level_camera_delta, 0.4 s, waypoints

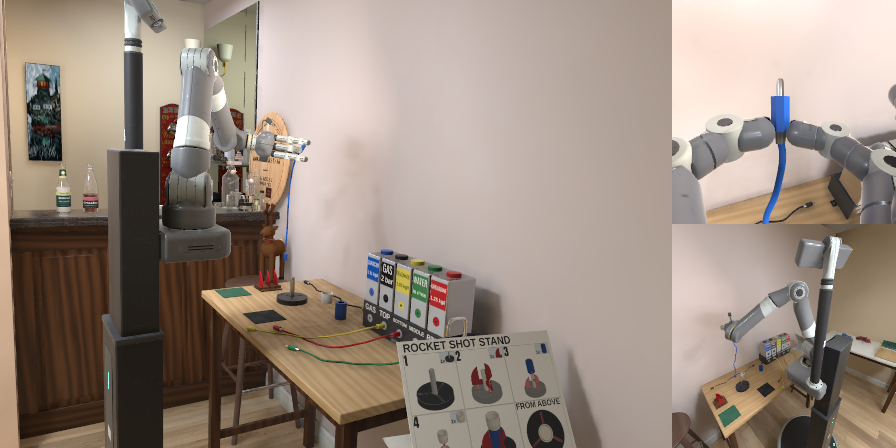R -133 24 2002, 98 12 18, 18 -3 -98, 8, tips 0 -19 159, 30 93 177, 0 12 160, -30 94 177. Base. Camera 622, 1 15 99, 100 -5 0

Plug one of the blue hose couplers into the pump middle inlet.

R500499500500501500492t500509495i500500500m500485492r500500500 B425508376
